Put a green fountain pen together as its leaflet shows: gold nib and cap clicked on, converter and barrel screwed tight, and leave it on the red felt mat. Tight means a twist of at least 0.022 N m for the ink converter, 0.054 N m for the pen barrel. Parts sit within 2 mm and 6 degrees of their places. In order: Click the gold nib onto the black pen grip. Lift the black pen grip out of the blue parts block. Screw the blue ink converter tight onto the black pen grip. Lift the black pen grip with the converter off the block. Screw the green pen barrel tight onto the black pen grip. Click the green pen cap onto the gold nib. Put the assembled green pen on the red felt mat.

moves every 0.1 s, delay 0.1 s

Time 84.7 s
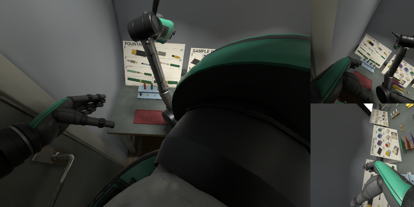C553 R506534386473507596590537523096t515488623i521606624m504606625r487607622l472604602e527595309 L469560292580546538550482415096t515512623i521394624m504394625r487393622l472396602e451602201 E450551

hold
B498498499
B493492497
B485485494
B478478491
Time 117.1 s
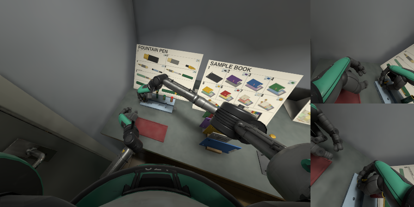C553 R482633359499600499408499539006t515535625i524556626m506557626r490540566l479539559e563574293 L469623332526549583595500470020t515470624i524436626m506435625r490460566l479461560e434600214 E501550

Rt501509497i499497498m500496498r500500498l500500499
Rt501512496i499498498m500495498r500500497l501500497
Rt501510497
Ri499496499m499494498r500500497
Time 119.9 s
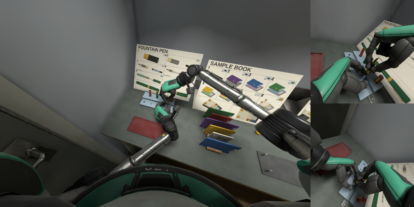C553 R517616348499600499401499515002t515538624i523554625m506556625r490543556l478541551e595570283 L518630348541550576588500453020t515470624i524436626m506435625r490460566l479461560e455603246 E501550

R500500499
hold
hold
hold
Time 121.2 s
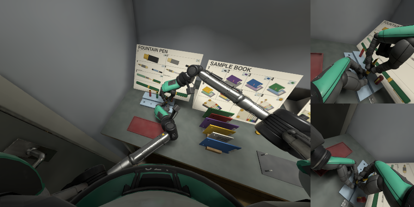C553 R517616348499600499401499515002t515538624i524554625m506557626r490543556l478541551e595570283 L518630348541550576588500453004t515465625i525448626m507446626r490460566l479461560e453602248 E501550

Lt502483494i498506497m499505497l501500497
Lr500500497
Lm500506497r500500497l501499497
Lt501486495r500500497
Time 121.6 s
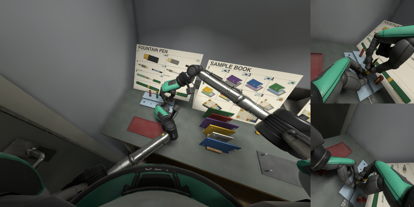C553 R517616348499600499401499515002t515538624i524554625m506557626r490543556l478541551e595570283 L518630348541550576588500453001t515463624i524448625m506445625r490460563l479461557e453603248 E501550

Lr500500497l500500498
Lr500500497l500500498
hold
Lr500499497l500499498
R500500500
R500502500
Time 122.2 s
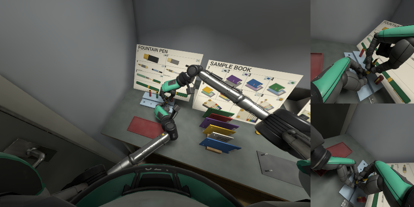C553 R517616348499600499401499515002t515538624i524554625m506557626r490543556l478541551e595570283 L518630348541550576588500453001t515463624i524448625m507445625r490460558l479460553e453602248 E501550

R500503500 Lr499499499l500499498
R500504500
R500503500
R500503500 Lr500499499
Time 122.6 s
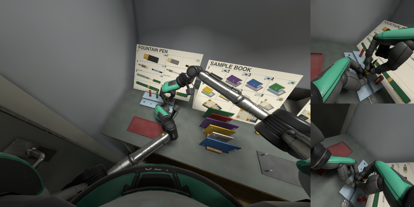C553 R517618348499600499401499515002t515538624i524554625m506557626r490543556l478541551e594570283 L518630348541550576588500453001t515463624i524448625m507445625r490459557l478459551e453602248 E501550

R500502499
R500502499
R500502500500495500500
R500501500500486500500
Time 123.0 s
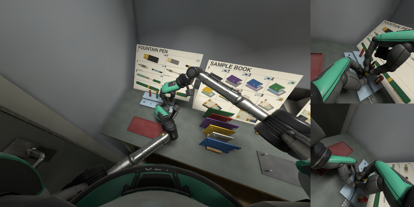C553 R517619348499600499401499512002t515538624i524554625m506557626r490543556l478541551e594571283 L518630348541550576588500453001t515463624i524448625m507445625r490458556l478459551e453602248 E501550

R500500501500475500500
R500500501500465500500
R499500501500458500500
R499499500500456500500t501511497i499495498m500494497
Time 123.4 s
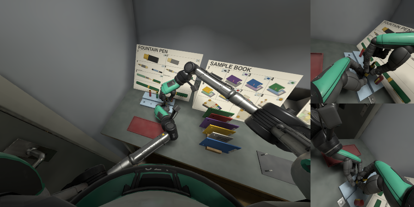C553 R517619348499600499405499469002t515538624i524554625m506557626r490543556l478541551e585568290 L518630348541550576588500453001t515463624i524448625m507445625r490458556l478459551e453602248 E501550

R499499500500455499500t501512496i499494498m500493497
R500499500500455499500t501513496
R500500500500455499500i498493497m500492496
R500500501500455499500
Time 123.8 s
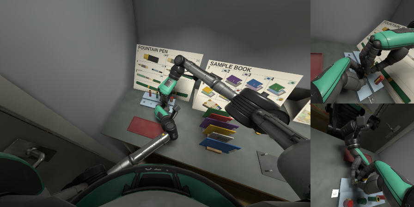C553 R517620348499600499442499419001t515539624i524553625m506557626r490543556l478541551e568562299 L518630348541550576588500453001t515463624i524448625m507445625r490458556l478459551e454602248 E501550

R499499500499460499500
R499499500499468499500
R500500500500479499500
Ri499495498
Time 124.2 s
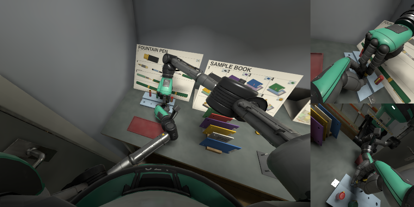C553 R517620348500600499484499401001t515538624i524553625m506556625r490543556l478541551e554556302 L518630348541550576588500453001t515463624i524448625m507445625r490458556l478459551e454602248 E501550

Rt501511496i499496499m500493497
Rt501509497i499497499m500494498
hold
Ri499496498
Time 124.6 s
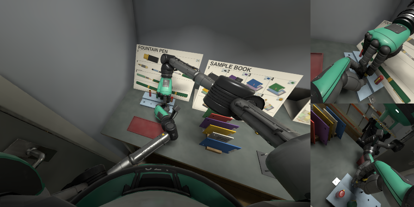C553 R517620348500600499486499401002t515538624i524554625m506557626r490543556l478541551e553556302 L518630348541550576588500453001t515463624i524448625m507445625r490458556l478459551e453602248 E501550

hold
hold
R500501500
R500502500
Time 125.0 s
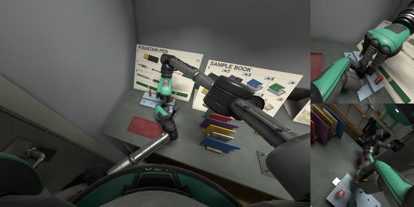C553 R517620348500600499486499401002t515539624i524553625m506557626r490543556l478541551e553556302 L518630348541550576588500453001t515463624i524448625m507445625r490458556l478459551e453602248 E501550

R500503500500501500500
R501502500500505500500
R500501500500515500500
R501501500500526500500e529508497
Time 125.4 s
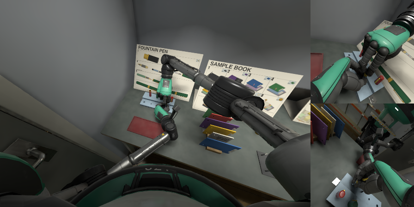C553 R517621348500600499477499403002t515539624i524554625m506557626r490543556l478541551e555557302 L518630348541550576588499453001t515462624i524448626m507445625r490458556l478459551e454602248 E501550

R501501500501540500500
R501501500501552500500t501511496i498495498m500492496
R501501499500559501500t502512496i498494498
R501501499500561501500t502513495e560523468
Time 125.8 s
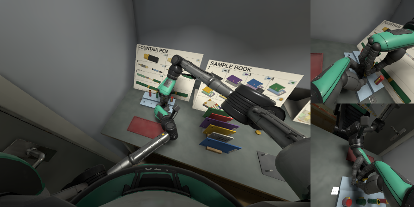C553 R517620348501600499429500429001t515539624i524554625m506557626r490543556l478541551e569562299 L518630348541550576588500453001t515462624i524447626m507445625r490458556l478459551e453602248 E501550

R501501499501561501500
R500501499501561501500
R500501499501559501500
R500501498500557501500
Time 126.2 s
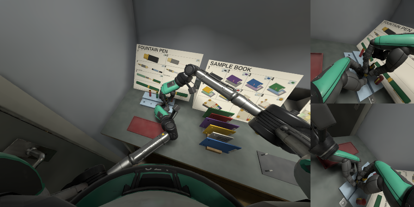C553 R517620348500600499401500516001t516539624i524554625m506557626r490543556l478541551e594570283 L518630348541550576588500453001t515462624i524447626m507445625r490458556l478459551e453602248 E501550

R500501499501555501500e518511475
R499500499501555501500
R499500499501556500500
R499500500501559500500
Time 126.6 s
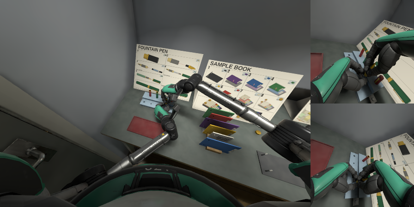C553 R517620348499600499440500580001t516539624i524554625m506557626r490543556l478541551e598576275 L518630348541550576588500453001t515462624i524447626m507445625r490458556l478459551e453602248 E501550

R498500500501560500500
R498499500501561499500
R499499500500561499500
R499499501501561499500
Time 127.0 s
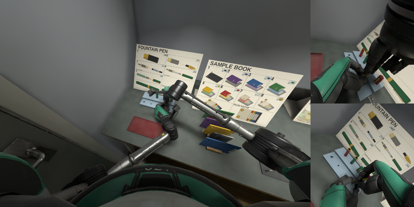C553 R517620348498600500518501598001t516539624i524553625m506557626r490543556l478541551e583586275 L518630348541550576588500453001t515462624i524447626m507445625r490458556l478459551e453602248 E501550

R499499500501554499500
R499499500500543499500e457503511
R500499500500527499500
R500499500500512499500
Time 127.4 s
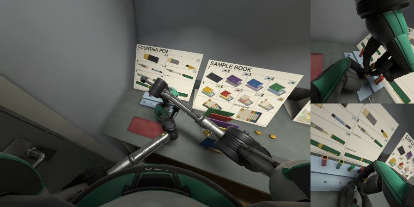C553 R517620348498600501571501570001t516539624i524553625m506557626r490543556l478541551e567588278 L518630348541550576588500453001t515462624i524447626m507445625r490458556l478459551e454602248 E501550

R500499500500503499500t500511496i499496498
R500499500t500509497i499497499m499494497
hold
Lt502490497i499505498m499505498r500499500
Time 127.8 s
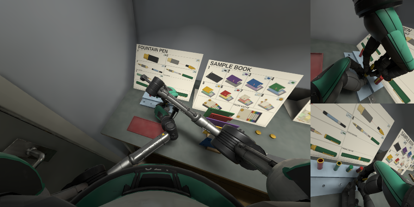C553 R517620348499600501573500568002t516538624i524554625m506557625r490543556l478541551e565588278 L518630348541550576588500453001t515462624i524447626m507445625r490458556l478459551e453602248 E501550

R500499500500498500500 Lt500497499i500501499m500502499r500499500
R500499500500495500500 Lt500501500i500499500m500499500r500501500
R500499500500486500500 Lt500501500i500498500m500498500r500501500
R501498500500476500500 Lt500502500i500498500m500498500
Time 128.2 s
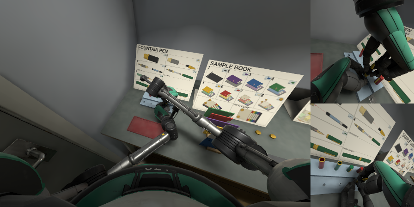C553 R517620348499600501567500574002t516539624i524554625m505556625r490543556l478541551e568588278 L518630348541550576588500453004t516464624i525446626m507444625r490458556l478459551e454602248 E501550

R501498500500462500500i499495498 Lt500502500i500497500m500497500
R501499499499452500500t501511496i498494498m500493497e547490491 Lt500504500i500496500m500496500
R500500499499447500500t501512496 Lt500502500
R500500499499446501500t501513496i498494498 Li499495500r500500503l500500503
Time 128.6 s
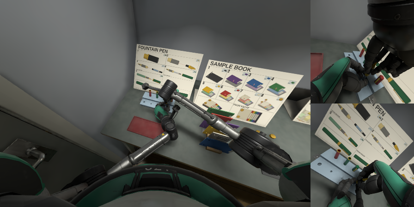C553 R517620348500600500512500599001t516539624i524553625m505556625r490543556l478541551e584585275 L518630348541550576588500453011t516467624i525442626m507440625r490458556l478459551e453602248 E501550

R500500499500445501500 Li499497500r500501503l500501503
R501499500500445501500 Lr500501507l501502506
R501499500499445501500 Lt499500500l500501504
R501499501499446501500 Ll500500503
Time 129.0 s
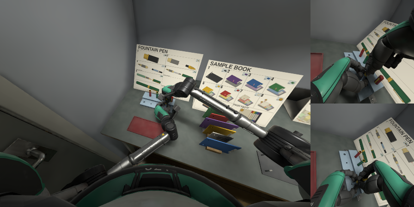C553 R517620348500600499440501580001t516539624i524554625m505557626r490543556l478541551e597577275 L518630348541550576588500453013t515467624i524439626m507439625r490460562l479460556e453603248 E501550

R501499501499446502500 Lr500500502l500500502
R500499501499446502500 Lr500500502
R500499501499445501500 Lm499500500r500500502
R499499501499445501500 Ll500500501
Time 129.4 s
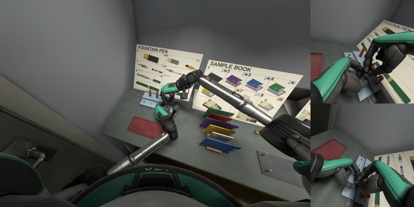C553 R517620348500600500402500518001t516539624i524554625m505557626r490543556l478541551e595571283 L518630348541550576588500453013t515467624i524439626m507439625r490460565l478460558e453603248 E501550

R499499501499445501500 Lr500500501
R499499500499445501500
R499499500499445500500 Ll501500501
R499499500499445500500
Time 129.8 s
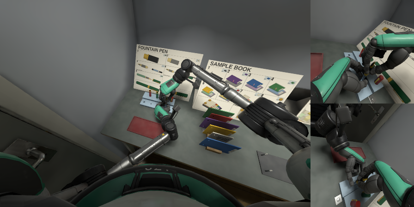C553 R517620348499600500416499445001t516539624i524554625m505557626r490543556l478541551e578566295 L518630348541550576588500453013t515467624i524439626m506439625r490460566l478460559e453602248 E501550

R499499500499446499500 Ll501501501
R499499499500448499500
R499499499500457499500
R500500499499469499500
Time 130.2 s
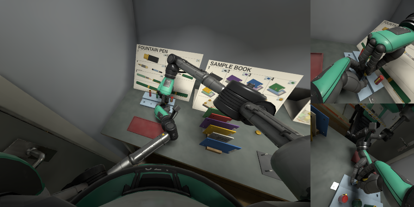C553 R517620348498600500471499404001t516539624i524554625m505557626r490543556l478541551e558558302 L518630348541550576588500453013t515467624i524439626m506439625r490460566l479461560e454602248 E501550

R501500500499483498500
hold
R500499500t501510496
Rt500508497i499496498m501494497
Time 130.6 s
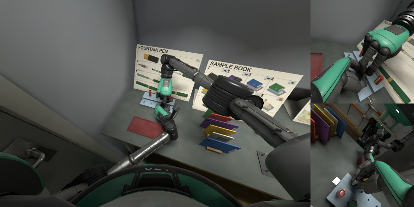C553 R517620348500600499486499401001t516539624i524554625m505557626r490543556l478541551e552555302 L518630348541550576588500453013t515467624i524439626m506439625r490460566l479461560e454602248 E501550

Li500501500
R500500499500501500500 Lt500495500i500506500m500505500
R500501500500502500500
R500501500500503500500 Li500506500m500505500
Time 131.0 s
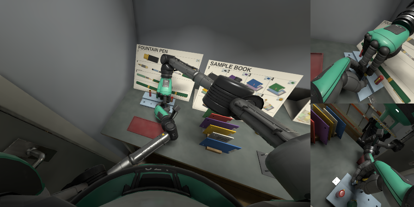C553 R517620348500600499485499401002t515538624i524554625m506557626r490543556l478541551e552556302 L518630348541550576588500453009t515465624i524442626m506441625r490460566l479461560e454603248 E501550

R500500500500504500500 Lt500495500i500506500m500505500
R500500500500504500500 Lt500499499i500502499m500501499
R500500500500504500500 Lt501494498i499503498m500503498r500500499l500500499
R500500499500510500500 Lt502488496i498505497m500505497r500500497l500500497
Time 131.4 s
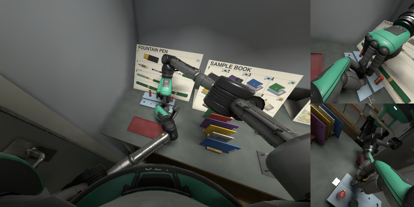C553 R517621348500600499480499402002t515538624i524554625m507557626r490543556l478541551e553556302 L518630348541550576588500453003t515463624i524446626m506444625r490460566l479461560e453603248 E501550

R501500499501520500500e526507498 Lt502486495i498506497m500506497
R501500500501534500500t502510497 Lr500500497l501500497
R502500500500548500500t502511496i499495498m499492496 Li499507498m499507497r500500497l501499497
R502501499500557501500t503512495m499491496
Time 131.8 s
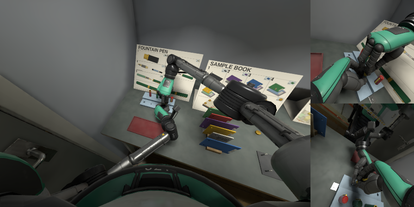C553 R517621348500600499440500420002t515539624i524553625m506557626r490543556l478541551e567561299 L518630348541550576588500453001t515461624i523446625m506444625r490460562l479461556e454602248 E501550

R502500499500560501500t502513495i498494498e562523470 Lr500500497l500500498
R501500499501560500500 Lr500500497l500500498
R500500499501560500500t501512496
R500500499501559501500
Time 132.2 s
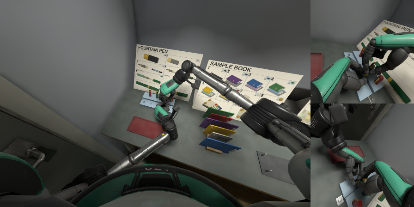C553 R517620348501600499401501490001t516539623i524554625m506557625r490543556l478541551e589569287 L518630348541550576588500453001t515461624i524447626m506445625r491460559l479460553e453602248 E501550

R500500498501557501500 Lr499499498l500499498
R499500499501555501500e521511474
R499500499501554501500
R499500499501555501500
